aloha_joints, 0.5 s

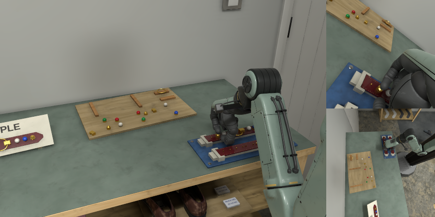R joints 30 1 134 4 -98 -4, 474 -193 876, 2 -1 -100, 91 -41 2, 7, tips 22 37 129, 24 74 127, 8 52 89, -13 48 79. Torso joints 577. Base. Camera -10 431 1393, 68 -56 -48, -64 -77 -1
[0.531, 0.023, 2.342, 0.071, -1.702, -0.078, 0.06, 0.022, 0.037, 0.129, 0.024, 0.074, 0.127, 0.008, 0.052, 0.089, -0.013, 0.048, 0.079, 0.577, 0.000, 0.000, 0.000]

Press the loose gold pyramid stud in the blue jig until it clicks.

[0.529, 0.066, 2.371, 0.068, -1.793, -0.074, 0.08, 0.022, 0.037, 0.129, 0.023, 0.077, 0.132, 0.008, 0.052, 0.089, -0.013, 0.048, 0.080, 0.577, 0.000, 0.000, 0.000]
